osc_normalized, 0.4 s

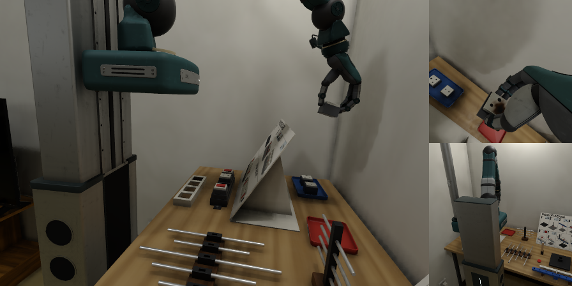R 533 164 1099, -26 16 -95, 96 -3 -27, 39, tips 15 19 124, 21 72 125, 4 73 126. Base. Camera 282 -553 1115, -11 97 -21, 99 12 5

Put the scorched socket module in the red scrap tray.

[-0.010, -0.270, -0.486, 0.003, -0.005, -0.132, 0.50, 0.000, 0.000, 0.000, 0.000, 0.000, 0.000, 0.000, 0.000, 0.000, 0.000, 0.000, 0.000]
